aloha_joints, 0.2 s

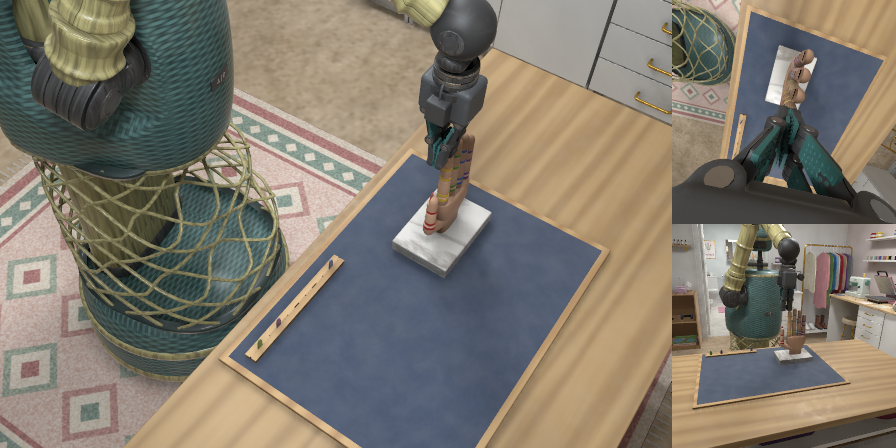R joints 163 -12 -1 102 12 -61 97, 694 -138 258, 0 -2 -100, 98 -17 0, 1. Torso joints 466. Camera 911 -982 1168, -26 56 -79, 90 43 1
[2.838, -0.214, -0.016, 1.781, 0.214, -1.064, 1.690, 0.01, 0.466]

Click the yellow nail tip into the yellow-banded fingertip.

[2.837, -0.214, -0.016, 1.781, 0.214, -1.062, 1.690, 0.00, 0.467]
